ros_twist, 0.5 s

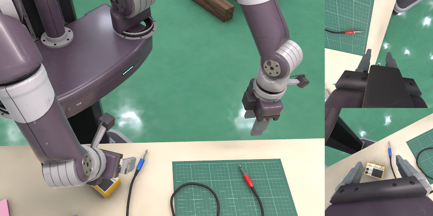R 302 -130 110, -25 50 -83, 89 46 1, 94. L 493 190 108, -2 1 -100, -76 65 2, 44. Base. Camera 634 -313 749, -42 46 -78, 73 68 0

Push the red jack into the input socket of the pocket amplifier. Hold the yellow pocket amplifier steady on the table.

right_twist: {linear: {x: -0.020, y: -0.073, z: -0.037}, angular: {x: 0.29, y: 0.10, z: -0.57}}
right_gripper: {position: 0.094}
left_twist: {linear: {x: 0.098, y: -0.128, z: -0.066}, angular: {x: -0.02, y: 0.00, z: -1.18}}
left_gripper: {position: 0.044}
cmd_vel: {linear: {x: 0.000, y: 0.000}, angular: {z: 0.000}}
